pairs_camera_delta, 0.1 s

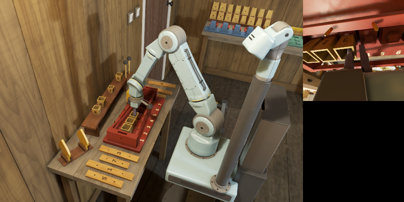R -92 67 1351, -8 82 56, 32 -52 80, 13. Base. Camera 979, 5 -78 -62

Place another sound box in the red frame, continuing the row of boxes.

position x=+0 y=-5 z=-4 | base forward=+0 left=+0 turn_left=+0.0
